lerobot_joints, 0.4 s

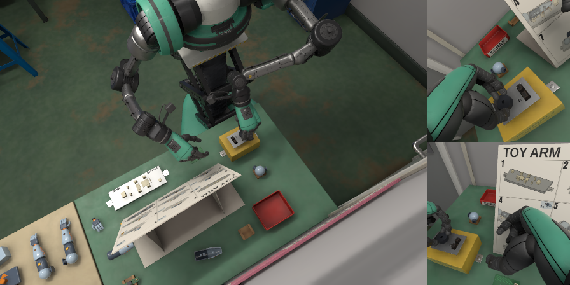R joints -11 33 28 130 74 -73 20, 404 -260 153, 1 65 -76, 100 -1 0, 26, tips 15 18 124, 15 75 125, 6 43 74, -10 40 66, -21 39 60. L joints 84 14 -95 112 37 -90 93, 412 -90 101, 0 0 -100, -99 11 0, 21, tips 15 -26 124, 25 -62 126, 7 -61 125, -10 -41 56, -22 -42 51. Torso joints 227. Base. Camera 789 -367 1070, -38 15 -91, 49 87 -6
{"right_j1.pos": -11.5, "right_j2.pos": 32.9, "right_j3.pos": 28.0, "right_j4.pos": 129.5, "right_j5.pos": 73.8, "right_j6.pos": -73.5, "right_j7.pos": 20.1, "right_grip.pos": 27, "right_thumb_x.pos": 15.1, "right_thumb_y.pos": 18.4, "right_thumb_z.pos": 124.2, "right_index_x.pos": 15.2, "right_index_y.pos": 75.4, "right_index_z.pos": 125.3, "right_middle_x.pos": 6.2, "right_middle_y.pos": 43.4, "right_middle_z.pos": 74.4, "right_ring_x.pos": -10.1, "right_ring_y.pos": 40.2, "right_ring_z.pos": 66.2, "right_little_x.pos": -21.5, "right_little_y.pos": 39.2, "right_little_z.pos": 59.8, "left_j1.pos": 83.7, "left_j2.pos": 14.1, "left_j3.pos": -94.8, "left_j4.pos": 112.0, "left_j5.pos": 36.8, "left_j6.pos": -89.6, "left_j7.pos": 93.1, "left_grip.pos": 22, "left_thumb_x.pos": 15.1, "left_thumb_y.pos": -26.0, "left_thumb_z.pos": 124.1, "left_index_x.pos": 24.8, "left_index_y.pos": -62.5, "left_index_z.pos": 126.3, "left_middle_x.pos": 6.5, "left_middle_y.pos": -61.3, "left_middle_z.pos": 125.1, "left_ring_x.pos": -9.7, "left_ring_y.pos": -41.4, "left_ring_z.pos": 56.5, "left_little_x.pos": -21.9, "left_little_y.pos": -41.7, "left_little_z.pos": 51.3, "t1.pos": 226.6, "forward.pos": 0.0, "left.pos": 0.0, "turn_left.pos": 0.0}

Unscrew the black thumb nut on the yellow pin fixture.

{"right_j1.pos": -11.5, "right_j2.pos": 32.8, "right_j3.pos": 28.0, "right_j4.pos": 129.5, "right_j5.pos": 73.7, "right_j6.pos": -73.4, "right_j7.pos": 20.0, "right_grip.pos": 27, "right_thumb_x.pos": 14.7, "right_thumb_y.pos": 18.8, "right_thumb_z.pos": 124.6, "right_index_x.pos": 15.2, "right_index_y.pos": 75.6, "right_index_z.pos": 125.5, "right_middle_x.pos": 5.9, "right_middle_y.pos": 43.5, "right_middle_z.pos": 74.1, "right_ring_x.pos": -10.2, "right_ring_y.pos": 40.6, "right_ring_z.pos": 66.0, "right_little_x.pos": -21.2, "right_little_y.pos": 39.0, "right_little_z.pos": 59.0, "left_j1.pos": 80.4, "left_j2.pos": 3.2, "left_j3.pos": -92.2, "left_j4.pos": 102.0, "left_j5.pos": 39.1, "left_j6.pos": -110.1, "left_j7.pos": 117.2, "left_grip.pos": 24, "left_thumb_x.pos": 15.1, "left_thumb_y.pos": -24.7, "left_thumb_z.pos": 124.1, "left_index_x.pos": 24.7, "left_index_y.pos": -63.6, "left_index_z.pos": 126.4, "left_middle_x.pos": 6.5, "left_middle_y.pos": -63.5, "left_middle_z.pos": 125.2, "left_ring_x.pos": -9.7, "left_ring_y.pos": -41.4, "left_ring_z.pos": 57.5, "left_little_x.pos": -21.9, "left_little_y.pos": -41.7, "left_little_z.pos": 52.3, "t1.pos": 227.1, "forward.pos": 0.0, "left.pos": -0.2, "turn_left.pos": 0.0}
